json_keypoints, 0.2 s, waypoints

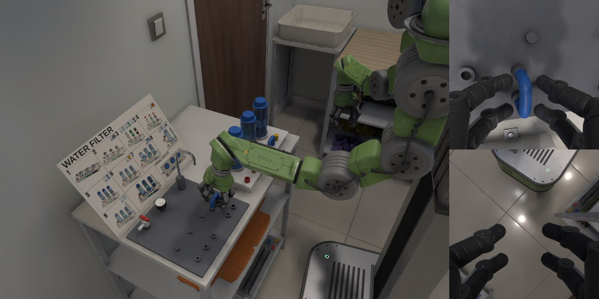R 188 -425 -4, -15 21 -96, 83 56 0, 38, tips 18 -27 147, 18 27 146, -18 27 147, -18 -27 147. L 555 169 48, 22 -4 -97, 96 -17 23, 23, tips 18 20 146, 18 -20 146, -18 -20 146, -18 19 147. Base. Camera 225 837 912, 29 -69 -66, -94 -34 -5
{"right": {"points": [205.7, -451.2, 111.9, 163.8, -441.7, -3.8, 211.4, -409.2, -4.0], "thumb": [18.3, -26.7, 146.8], "index": [18.4, 26.9, 146.3], "middle": [-18.4, 26.9, 146.7], "ring": [-18.4, -26.7, 147.1]}, "left": {"points": [528.2, 173.8, 164.8, 575.7, 165.3, 52.9, 534.3, 172.5, 43.1], "thumb": [18.0, 19.5, 146.3], "index": [18.4, -19.6, 146.2], "middle": [-18.4, -19.5, 146.1], "ring": [-18.4, 19.5, 146.6]}, "base": [0.0, 0.0, 0.000]}

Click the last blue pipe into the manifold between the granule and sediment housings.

{"right": {"points": [205.8, -451.3, 111.9, 163.9, -441.9, -3.9, 211.7, -409.2, -4.0], "index": [18.4, 27.1, 146.7], "middle": [-18.4, 26.8, 146.8], "ring": [-18.4, -26.6, 147.2]}, "left": {"points": [528.1, 173.8, 164.9, 573.3, 165.8, 52.4, 536.5, 172.1, 43.7], "thumb": [18.0, 16.5, 146.2], "index": [18.4, -16.6, 146.2], "middle": [-18.4, -16.5, 146.1], "ring": [-18.4, 15.5, 146.6]}, "base": [0.1, 0.0, 0.000]}
